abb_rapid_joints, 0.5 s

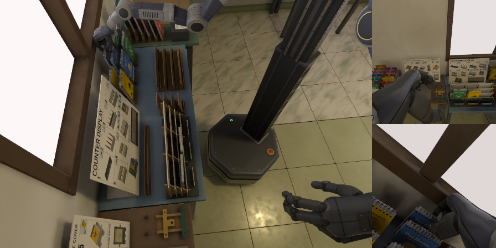R joints 65 38 -22 58 21 -50 -11, 475 -654 991, 11 -8 -99, 78 -61 13, 0, tips 15 36 124, 16 55 124, 6 45 63, -10 42 56, -22 42 51. L joints 59 68 -43 73 94 -91 -4, 532 307 1286, -13 -55 -83, -93 34 -9, 57, tips 15 -11 124, 24 -82 125, 6 -83 125, -10 -40 66, -22 -39 60. Torso joints 769. Base. Camera 768 221 1750, -33 -36 -87, -72 69 -1
T_ROB_R: MoveAbsJ [65.0,37.8,-21.5,58.3,21.3,-50.0,-11.2], vmax, fine, tool0;
T_ROB_R: g_MoveTo 0.0;
T_ROB_R: Set_thumb [15.0,36.3,123.6];
T_ROB_R: Set_index [16.2,55.5,124.4];
T_ROB_R: Set_middle [6.4,44.9,63.1];
T_ROB_R: Set_ring [-10.3,41.9,56.5];
T_ROB_R: Set_little [-21.6,41.5,51.4];
T_ROB_L: MoveAbsJ [58.9,68.3,-42.5,73.1,93.6,-91.5,-3.7], vmax, fine, tool0;
T_ROB_L: g_MoveTo 56.5;
T_ROB_L: Set_thumb [14.9,-10.9,124.0];
T_ROB_L: Set_index [23.6,-82.4,125.3];
T_ROB_L: Set_middle [6.0,-82.6,125.3];
T_ROB_L: Set_ring [-9.8,-40.2,66.1];
T_ROB_L: Set_little [-21.5,-39.2,59.9];
Set_torso [769.1];
Set_base [0.0,0.0,0.0];

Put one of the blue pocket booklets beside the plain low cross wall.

T_ROB_R: MoveAbsJ [65.8,44.4,-21.6,68.1,20.9,-66.8,-6.5], vmax, fine, tool0;
T_ROB_R: Set_thumb [16.8,55.2,116.2];
T_ROB_R: Set_index [18.9,38.5,117.0];
T_ROB_R: Set_middle [6.4,45.2,63.0];
T_ROB_R: Set_ring [-10.7,42.2,56.2];
T_ROB_R: Set_little [-21.2,41.5,51.2];
T_ROB_L: MoveAbsJ [58.9,68.4,-42.5,73.2,93.7,-91.5,-3.5], vmax, fine, tool0;
T_ROB_L: g_MoveTo 56.6;
T_ROB_L: Set_thumb [14.9,-11.0,124.0];
T_ROB_L: Set_middle [5.8,-82.8,125.4];
T_ROB_L: Set_little [-21.5,-39.2,59.7];
Set_torso [768.2];
Set_base [0.0,0.2,0.0];
